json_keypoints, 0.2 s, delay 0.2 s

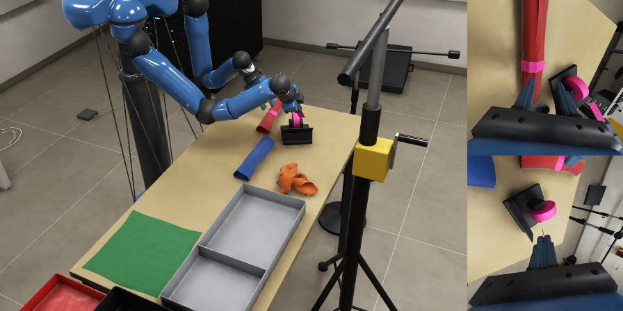R 625 22 171, 7 61 -79, -29 77 57, 1. L 450 130 89, 53 0 -85, 85 0 53, 40. Base. Camera 1190 -1476 1165, -40 69 -60, 89 46 -6
{"right": {"points": [616.7, -51.2, 265.5, 628.3, 13.6, 164.6, 622.1, 30.2, 176.8]}, "left": {"points": [386.5, 129.8, 190.9, 475.1, 130.1, 104.6, 424.0, 130.1, 73.0]}, "base": [0.0, 0.0, 0.000]}

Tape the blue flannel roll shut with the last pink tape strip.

{"right": {"points": [590.2, -66.0, 264.3, 615.8, -5.0, 163.7, 612.9, 11.4, 174.8]}, "left": {"points": [386.6, 129.8, 190.8, 475.2, 130.1, 104.5, 424.1, 130.1, 73.0]}, "base": [0.2, 0.0, 0.000]}
